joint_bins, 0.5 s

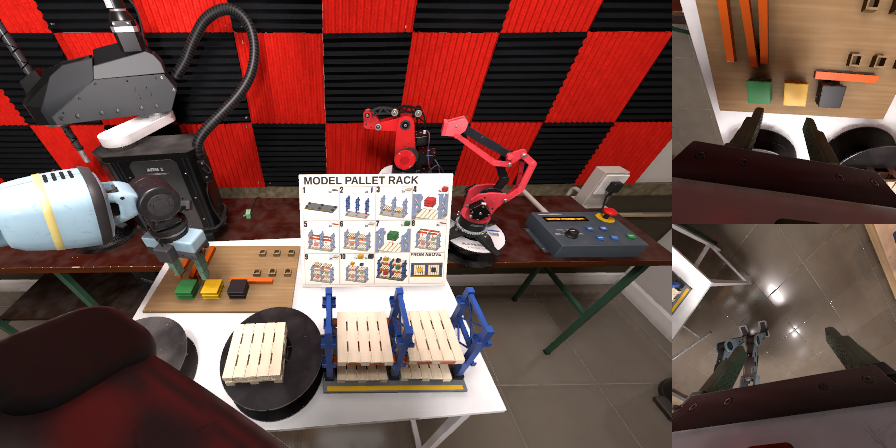R joints 111 87 -66 127 -77 107 -138, 338 -409 313, 0 -1 -100, 0 -100 1, 110. L joints 119 88 -112 104 86 -75 34, 386 525 112, -2 0 -100, 29 -96 -1, 56. Torso joints 430. Base. Head 27 40. Camera 177 39 600, 68 35 -64, 45 -89 0

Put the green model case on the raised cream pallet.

128 128 128 128 128 128 128 255 108 125 121 96 134 156 129 129 128 128 128 128 128 128
